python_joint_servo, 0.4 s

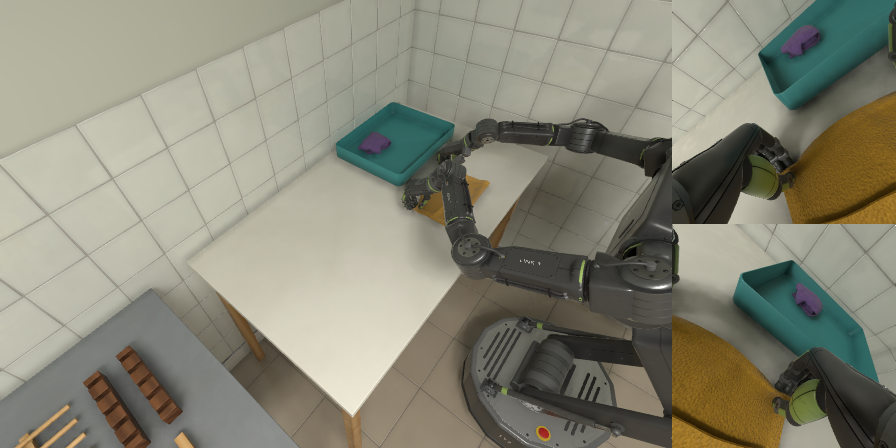R joints 62 35 -63 76 45 -65 36, 630 -214 816, -4 -1 -100, 100 5 -4, 10, tips 15 33 124, 21 57 125, 4 59 125, -12 59 122, -28 61 110. L joints 66 8 -71 66 32 -75 59, 620 6 816, -3 -1 -100, -100 -5 3, 6, tips 15 -35 125, 21 -56 125, 4 -56 125, -13 -59 122, -28 -61 109. Torso joints 370. Base. Camera 213 820 1722, 47 -47 -75, -75 -66 -6
right.servo_j([1.074, 0.605, -1.098, 1.328, 0.785, -1.127, 0.636])
right.gripper.move(0.010)
right.move_thumb(0.015, 0.033, 0.124)
right.move_index(0.021, 0.057, 0.125)
right.move_middle(0.004, 0.059, 0.125)
right.move_ring(-0.012, 0.059, 0.122)
right.move_little(-0.028, 0.061, 0.110)
left.servo_j([1.152, 0.136, -1.234, 1.159, 0.566, -1.300, 1.038])
left.gripper.move(0.006)
left.move_thumb(0.015, -0.035, 0.125)
left.move_index(0.021, -0.056, 0.125)
left.move_middle(0.004, -0.056, 0.125)
left.move_ring(-0.013, -0.059, 0.122)
left.move_little(-0.028, -0.061, 0.109)
torso.move(0.370)
base.move(0.000, 0.000, 0.000)

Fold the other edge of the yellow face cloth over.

right.servo_j([1.063, 0.619, -1.098, 1.357, 0.779, -1.132, 0.649])
right.gripper.move(0.000)
right.move_thumb(0.015, 0.040, 0.124)
right.move_index(0.021, 0.047, 0.125)
right.move_middle(0.004, 0.051, 0.125)
right.move_ring(-0.012, 0.051, 0.122)
right.move_little(-0.028, 0.051, 0.110)
left.servo_j([1.143, 0.147, -1.238, 1.188, 0.557, -1.312, 1.053])
left.gripper.move(0.000)
left.move_thumb(0.015, -0.044, 0.125)
left.move_index(0.021, -0.048, 0.125)
left.move_middle(0.004, -0.047, 0.125)
left.move_ring(-0.013, -0.050, 0.122)
left.move_little(-0.028, -0.052, 0.109)
